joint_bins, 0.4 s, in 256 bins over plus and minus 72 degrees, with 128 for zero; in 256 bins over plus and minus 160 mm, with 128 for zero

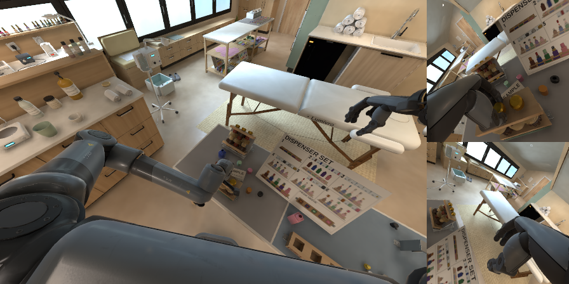R joints 56 117 -60 127 89 -42 32, 522 -389 1316, 0 1 -100, 100 9 1, 40, tips 16 19 124, 26 75 124, 6 75 125, -13 40 67. L joints 51 46 -99 122 3 -69 97, 406 2 1024, 1 -1 -100, -96 28 -1, 21, tips 17 -27 123, 25 -65 125, 6 -65 124, -13 -40 64. Torso joints 902. Base. Camera 124 12 1649, 60 11 -79, 17 -99 0

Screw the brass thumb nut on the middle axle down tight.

128 128 128 127 129 128 127 107 128 128 128 128 128 128 128 128 128 128 128 128 156 140 108 122 145 197 71 16 127 131 128 128 127 128 128 127 128 128 128 126 128 128 128 128
